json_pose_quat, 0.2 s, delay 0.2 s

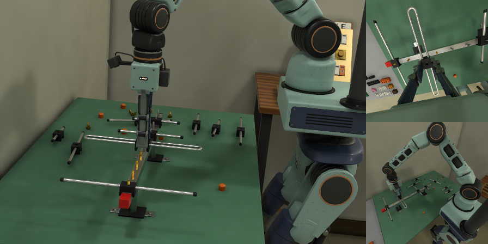R 441 333 179, 0 0 -100, 0 -100 0, 25. Base. Camera 275 1578 658, 6 -94 -33, -99 -9 8
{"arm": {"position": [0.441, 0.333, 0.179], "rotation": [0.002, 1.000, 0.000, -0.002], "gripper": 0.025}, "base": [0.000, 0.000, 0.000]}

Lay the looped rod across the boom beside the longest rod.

{"arm": {"position": [0.449, 0.403, 0.170], "rotation": [-0.001, 1.000, 0.000, 0.003], "gripper": 0.002}}
